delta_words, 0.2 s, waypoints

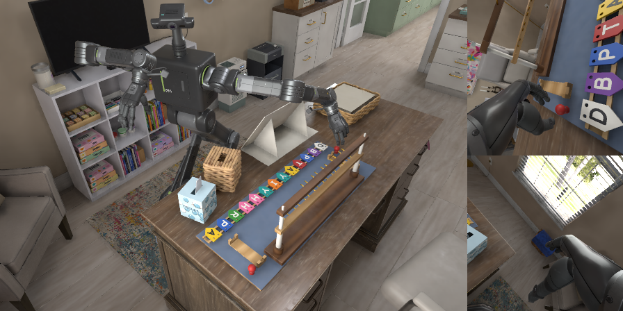R -370 688 1102, 0 100 0, -43 0 -90, 96, tips 15 -12 123, 21 106 124, 4 106 125, -13 107 122, -28 104 102. L 505 972 1345, 34 94 4, -12 0 99, 34, tips 15 -22 124, 24 -71 125, 6 -72 125, -10 -40 66, -21 -39 60. Base. Camera 1838, -1 62 78, 100 1 0

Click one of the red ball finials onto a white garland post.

R right 0 L near 1 open 1t500500500i500500500m500500500r500500500l501500500 B500500500
